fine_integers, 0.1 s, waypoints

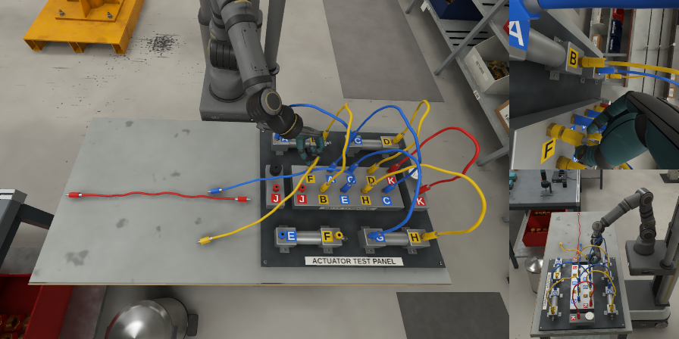R 438 265 924, 58 33 -74, -49 87 0, 10, tips 12 23 105, 13 55 106, 5 37 61. Base. Camera 753 80 1482, -45 4 -89, -2 100 5
43810,26465,92352,-6082,23444,2352,1025,1236,2301,10464,1303,5517,10557,507,3656,6135,0,0,0

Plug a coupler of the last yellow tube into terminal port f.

44132,26514,92594,-6109,23386,2313,0,1245,3051,10468,1302,4665,10573,477,3694,6211,29,-60,0
